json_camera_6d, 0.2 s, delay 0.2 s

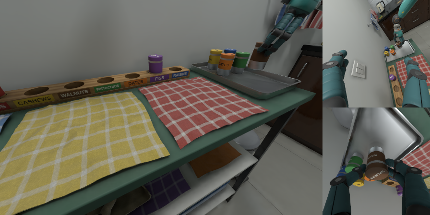R 326 -188 394, -30 68 66, -48 50 -73, 40, tips 0 -29 145, 12 28 146, -12 29 147. L -18 -441 78, 67 2 74, 27 92 -27, 126, tips 0 75 145, 12 -74 147, -12 -74 147. Base. Head -26 34. Camera 175, 0 -83 -55
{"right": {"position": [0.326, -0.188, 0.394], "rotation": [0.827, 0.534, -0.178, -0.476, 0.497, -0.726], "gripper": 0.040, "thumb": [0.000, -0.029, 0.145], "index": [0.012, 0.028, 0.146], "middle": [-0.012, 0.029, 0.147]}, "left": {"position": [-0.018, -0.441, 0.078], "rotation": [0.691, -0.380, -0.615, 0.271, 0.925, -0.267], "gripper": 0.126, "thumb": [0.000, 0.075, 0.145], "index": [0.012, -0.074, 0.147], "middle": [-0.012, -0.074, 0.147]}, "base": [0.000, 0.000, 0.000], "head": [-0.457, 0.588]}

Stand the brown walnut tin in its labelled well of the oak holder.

{"right": {"position": [0.270, -0.192, 0.373], "rotation": [0.830, 0.531, -0.169, -0.467, 0.498, -0.731], "gripper": 0.026, "thumb": [0.000, -0.013, 0.141], "index": [0.012, 0.015, 0.143], "middle": [-0.012, 0.016, 0.144]}, "left": {"position": [-0.018, -0.441, 0.079], "rotation": [0.691, -0.381, -0.615, 0.271, 0.925, -0.267], "gripper": 0.126, "thumb": [0.000, 0.075, 0.145], "index": [0.012, -0.074, 0.147], "middle": [-0.012, -0.074, 0.147]}, "base": [0.000, 0.000, 0.000], "head": [-0.457, 0.588]}
